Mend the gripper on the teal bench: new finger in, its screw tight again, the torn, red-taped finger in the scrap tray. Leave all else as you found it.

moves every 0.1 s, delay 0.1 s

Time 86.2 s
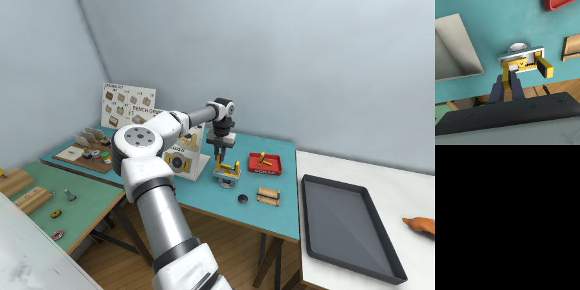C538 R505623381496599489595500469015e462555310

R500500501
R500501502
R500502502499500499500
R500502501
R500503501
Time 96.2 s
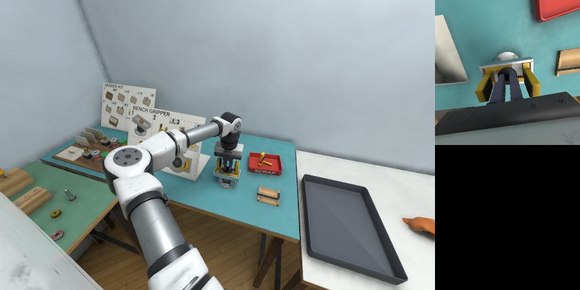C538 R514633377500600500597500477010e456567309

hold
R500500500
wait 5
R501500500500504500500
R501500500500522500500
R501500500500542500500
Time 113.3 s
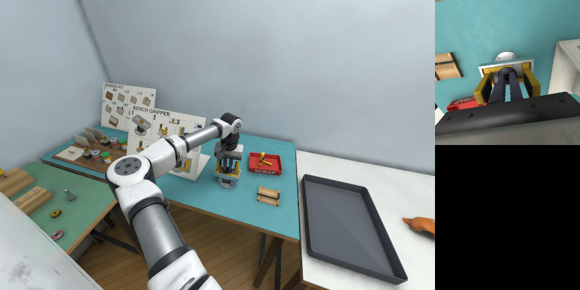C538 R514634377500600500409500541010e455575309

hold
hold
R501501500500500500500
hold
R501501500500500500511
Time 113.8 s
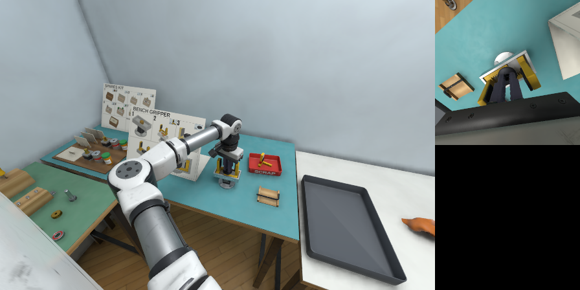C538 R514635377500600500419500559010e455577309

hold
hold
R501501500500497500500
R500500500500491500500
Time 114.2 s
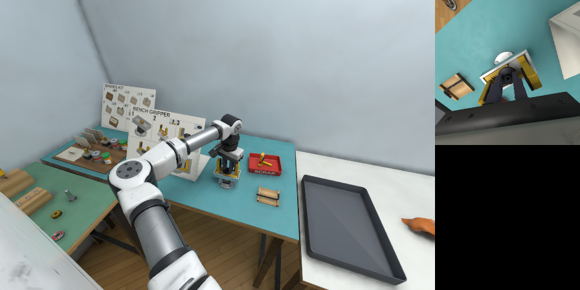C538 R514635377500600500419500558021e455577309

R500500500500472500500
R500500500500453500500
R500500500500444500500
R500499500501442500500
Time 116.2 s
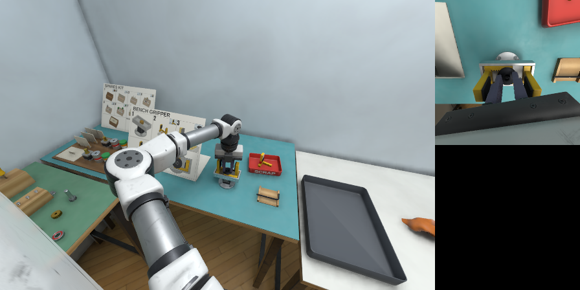C538 R514635377501600500599499512021e456568309

R500500500500442500500
R500500500500442500500
R500500500501442500500
R500500500500441500500
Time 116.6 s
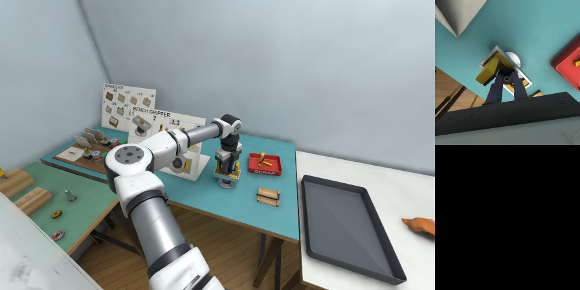C538 R514635377501600500559499581021e456565309

R499500500500441500500
R500500501500442500500
R500500500500442500500
R500499500500445500479
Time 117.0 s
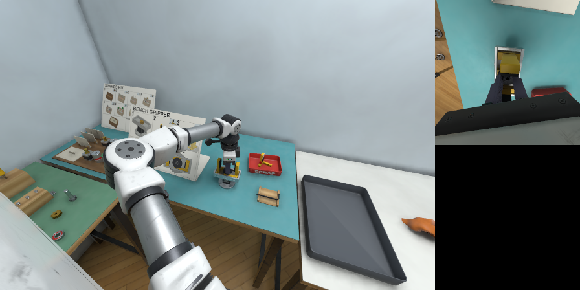C538 R514635377501600500480500598021e458561309

R499499500500460500500
R500500500500479500500
R500500500500493500500
R500500500500503500500
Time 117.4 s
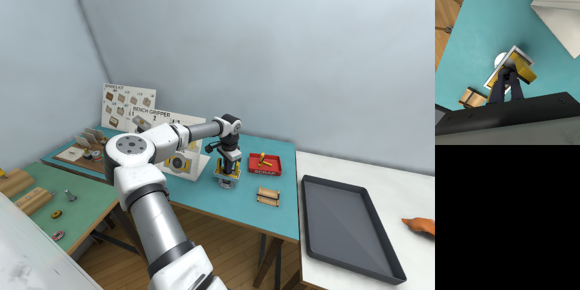C538 R514635377501600500445500583012e458559309

R500500500500523500500
R500500500500543500500e497511501
R500501500500553500500
R500501500500555500500
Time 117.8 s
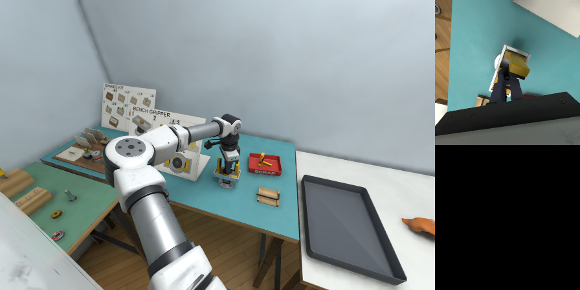C538 R514635377501600500491500600012e457562309

R501501500500556500500
R501501500500556500500
R501501500500556500500
R501501500500556500500
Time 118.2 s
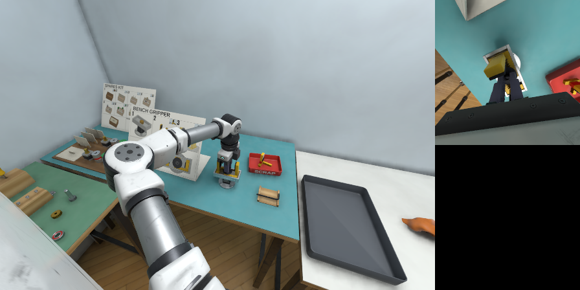C538 R514635377500600500565500576012e456565309

R501501500500556500500
R501501500499555500500e498512501
R501501500499555500500
R501501500500556500500
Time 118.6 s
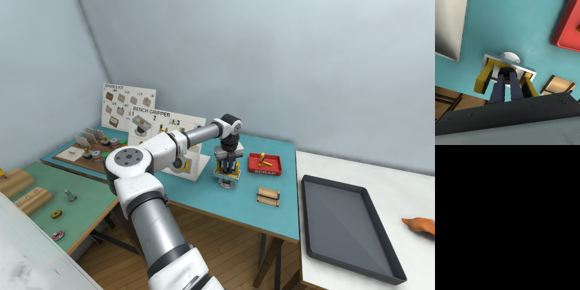C538 R514635377500600500600500509012e456569309

R501501500500556499500
R501501500499556500500
R501501500499556500500
R501501500500556500500
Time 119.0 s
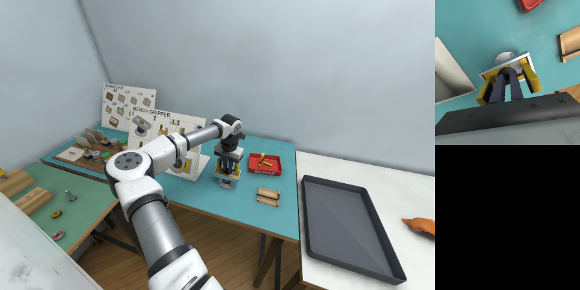C538 R514635377500600500576500435012e455570309

R501501500500556499500
R501501500499556499500
R501501500499555500500
R501501500500555500500
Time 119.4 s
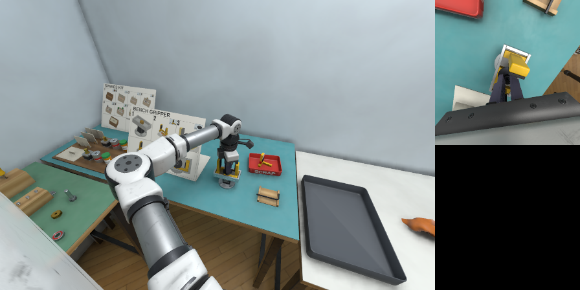C538 R514635377500600500508500400012e455572309

R501501500500556500500
R501501500499556500500e500509501
R501501500499556500500
R502501500499556500500
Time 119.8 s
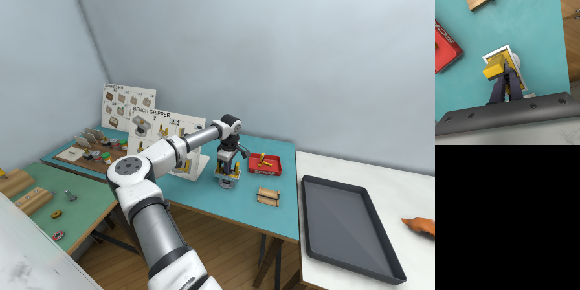C538 R514635377500600500435500424012e455575309

R502501500500556500500
R501501500500556500500
R501501500499556500500
R501501500499555500500
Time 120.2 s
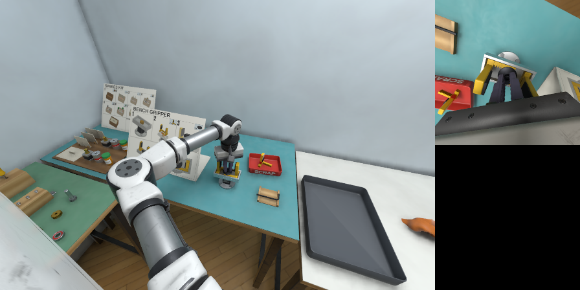C538 R514635377500600500400500494012e455576309

R502501500500555500500
R502501500500552500500
R501501500500534500500
R501501500500514500500
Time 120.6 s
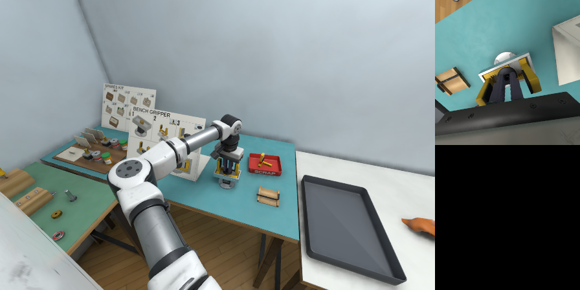C538 R514635377500600500418500557012e455576309

hold
hold
R502501500500500499510
hold
R501501500500497500500
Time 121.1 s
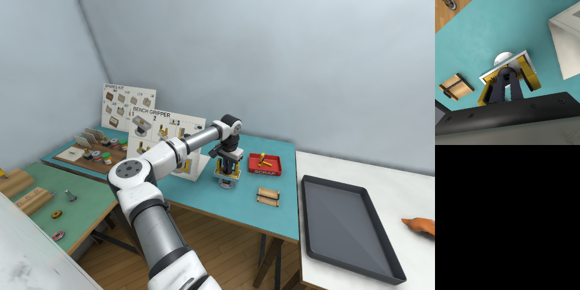C538 R514635377500600500419500559012e454576309

R501501500500491500500
R501501500500472500500
R500500500500453500500
R500500500500443500500e500502500
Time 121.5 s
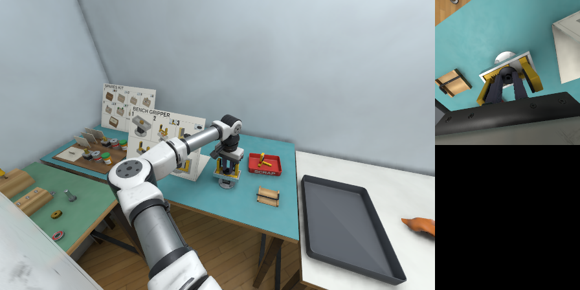C538 R514635377500600500407500536022e455576309

R500500500500442500500
R500500500500442500500
R500499500501441500500
R500500500501441500500
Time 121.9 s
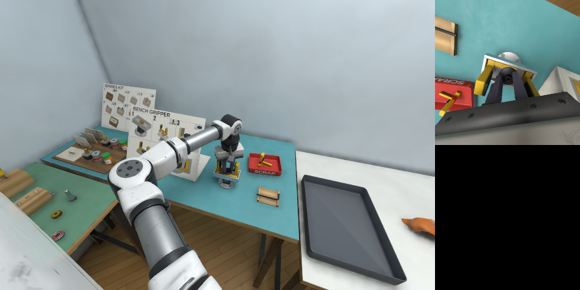C538 R514635377500600500410500456022e455575309

R499500500500441500500
R500500500500442500500
R500500500500442500500
R500500500501441500500
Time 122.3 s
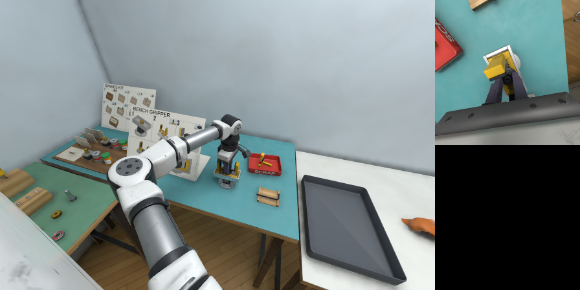C538 R514635377500600500472500404022e455574309

R500500501501441500500
R500500500500442499500
R500500500500442499500
R499500500500441500500
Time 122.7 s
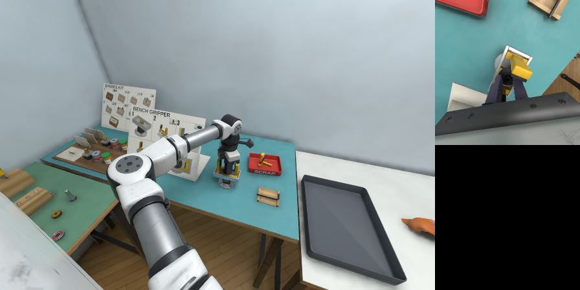C538 R514635377501600500552500414022e455572309

R500500500500441500500
R500500500500442500500
R500500500500442500500
R500500500500441501500
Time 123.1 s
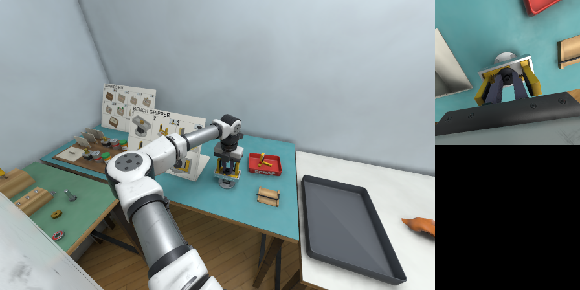C538 R514635377501600500598499480022e455570309

R500500500500441501500
R500500500501442500500
R500500500501442500500
R499500500500441500500
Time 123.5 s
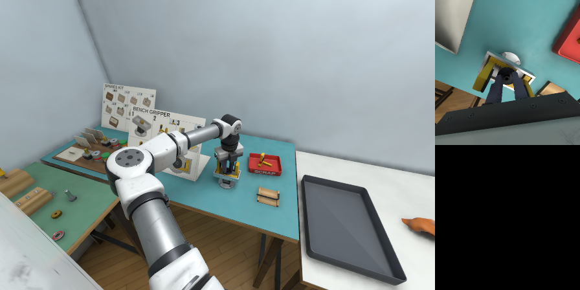C538 R514635377501600500581499559022e456567309

R500499500500441500500
R500500500500442500500
R500500500500442500500
R500500500500441500500
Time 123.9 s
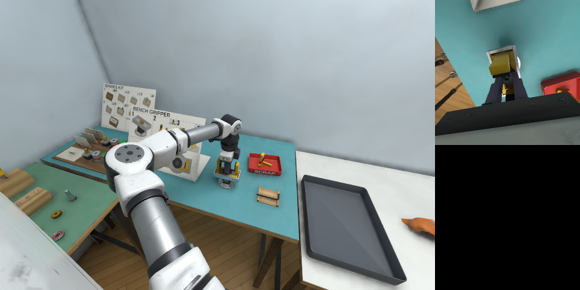C538 R514635377500600500511500599022e457563309

R500500500500444500478
R500500500500461500500
R500500500500479500500
hold
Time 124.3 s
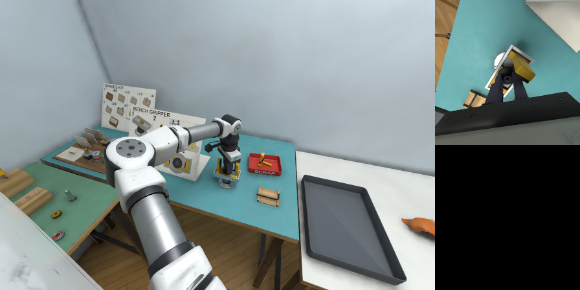C538 R514635377501600500448500585021e458561309

R500500500500499500500
R500500500500502500500
hold
hold
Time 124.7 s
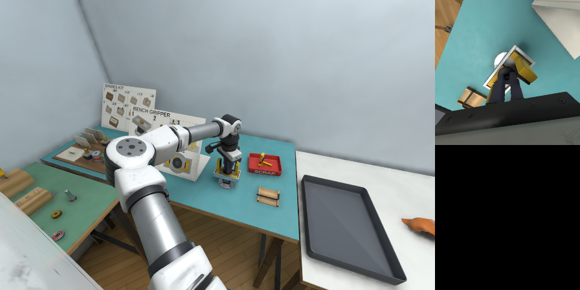C538 R514635377501600500446500584012e458561309

R500500500500522500500
R500500500500544500500
R500500500500555500500
R500500500500555500500
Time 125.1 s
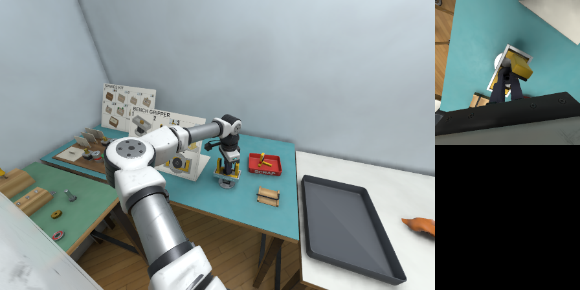C538 R514635377501600500482500598012e457563309

R500500500500555500500
R500500500500556500500
R500500501500556500500
R500500501500556500500
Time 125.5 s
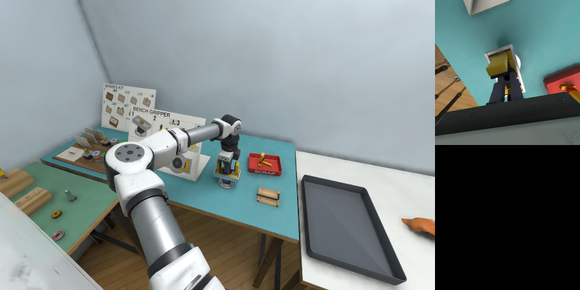C538 R514635377500600500557500582012e456565309

R500500501500555500500e498512501
R500500501500555500500
R501500501500556500500
R501500501500556500500
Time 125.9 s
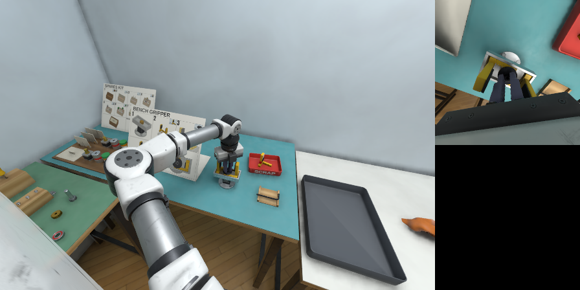C538 R514635377500600500598500518012e455569309

R501500501500556500500
R501500501500556499500
R501500501500556499500
R501500501500556500500
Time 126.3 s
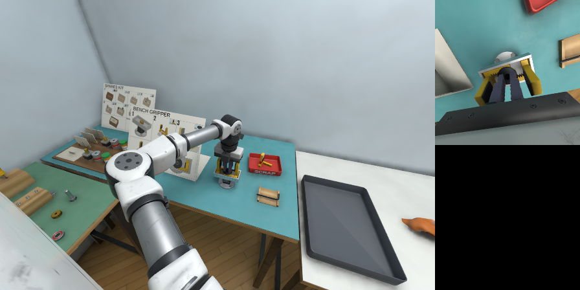C538 R514635377500600500582500443012e455571309

R502500501500555500500
R502500501500555500500
R502500501500556500500
R502500500500556499500e500507501
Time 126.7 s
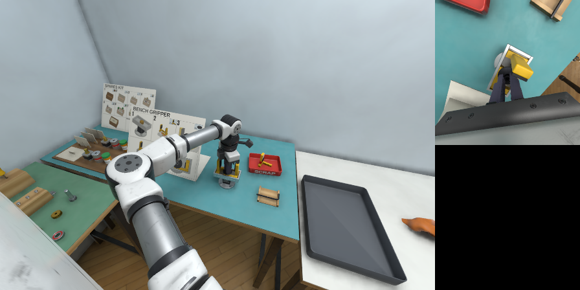C538 R514635377500600500518500402012e455572309

R502500500499556499500
R502500500499556500500
R500500500500495500500
hold
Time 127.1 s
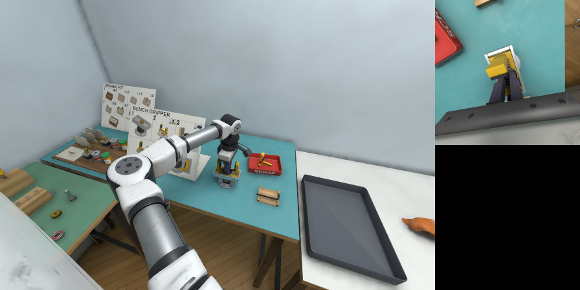C538 R514635377500600500447500415012e455574309

hold
hold
hold
R500500500500500500512
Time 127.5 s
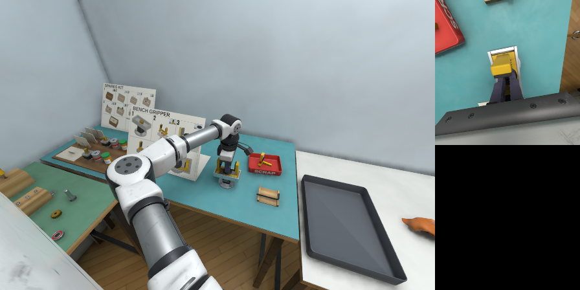C538 R514635377501600500473500404011e455573309

hold
hold
hold
R500500500
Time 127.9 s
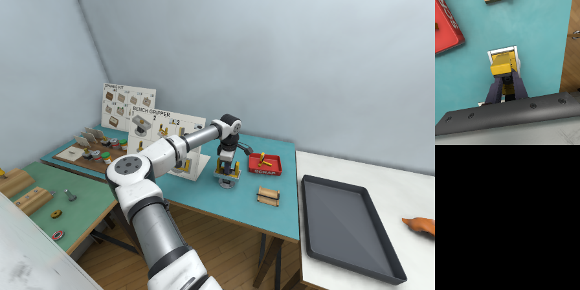C538 R514635377501600500473500404023e455573309

R500493500
R500484500
R499470501
R500460501
R508454500502501496500
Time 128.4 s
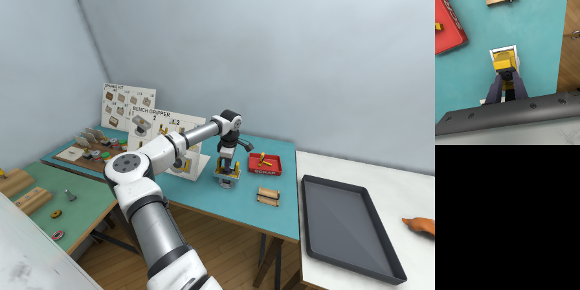C538 R514626377501600500473500404023e455568309

R520453498505503491497
R535465492509505484500
R547481485511507477500
R550503476511508474496
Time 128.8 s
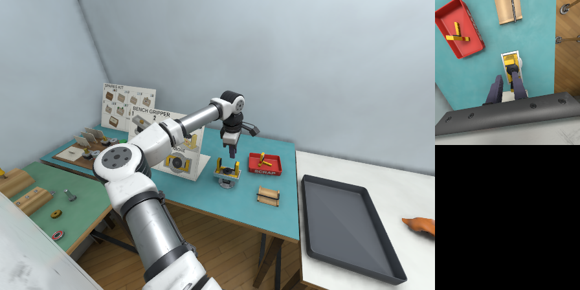C538 R524610375516598509469513406020e451567305

R546520469511507475494
R540532465509506478500
R535537464507506480500
R529541464506505483500
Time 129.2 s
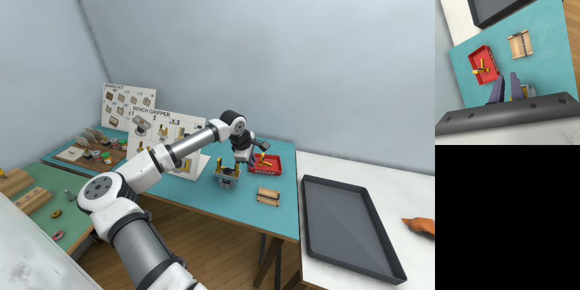C538 R541619362548586519468537412014e442586297

R524543465505504485500
R520541470504504488500e492550474
R516538477503503490500e498545478
R511530488502502494500
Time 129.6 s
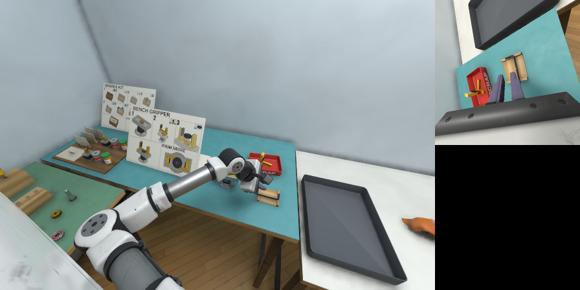C538 R550636350564574521472548417014e438607287

R506521499
R502511504
R501505502
hold
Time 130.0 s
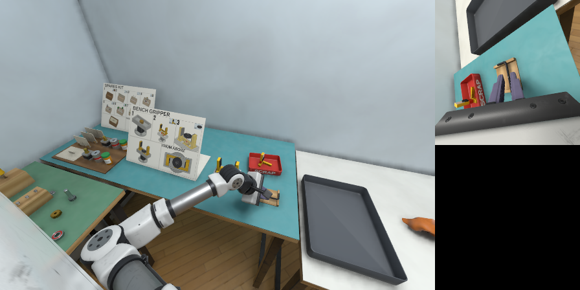C538 R552643349567571521473550418014e439611286

hold
R499505504
R498511508
R498516511
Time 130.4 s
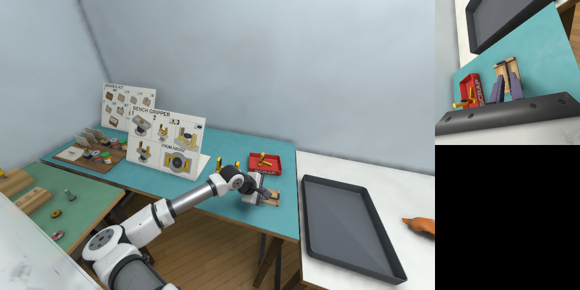C538 R552645351567571521473550418014e440611286

R499516510
R501515508
R502512506
R501506504
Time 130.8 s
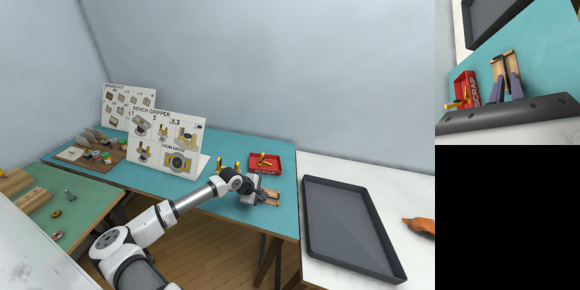C538 R552651354567571521473550418014e442614287

hold
R500501501500499500486
hold
R500501501500500500500
hold
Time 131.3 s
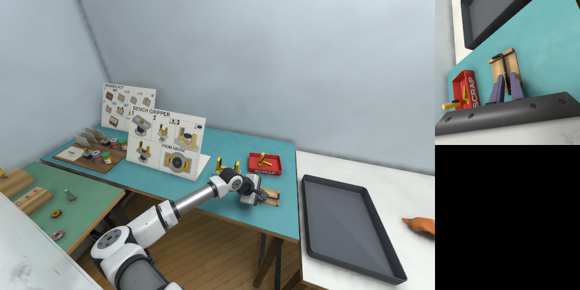C538 R552651355567571522474550418006e442614287

hold
hold
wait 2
Re503509497
Re507520494
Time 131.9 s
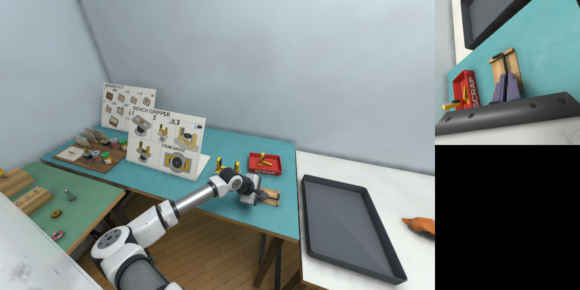C538 R552652355567571521473550418005e442615287

Re510528492
Re512530491
Re514530491
R501499501e515527493
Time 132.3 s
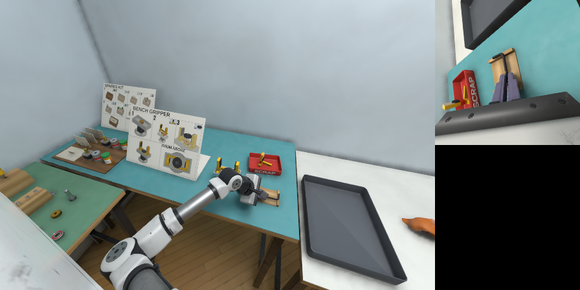C538 R552652355567571521473550418005e447627283

R501492501e509514498
R499482498499499500500
R490474489496495501500
R480471477493490501500
